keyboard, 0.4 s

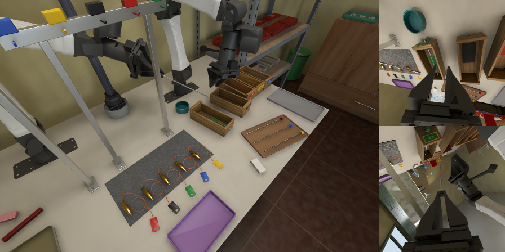R -109 321 544, 94 27 -19, 26 -29 92, 10. L 90 395 585, -12 97 -23, 89 21 41, 26. Camera 1301, -1 74 67, 100 2 0

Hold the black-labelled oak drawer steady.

R> a46 r18 w1 i22 e5 l3 x5 L> d7 f11 w25 i3 e22 l5
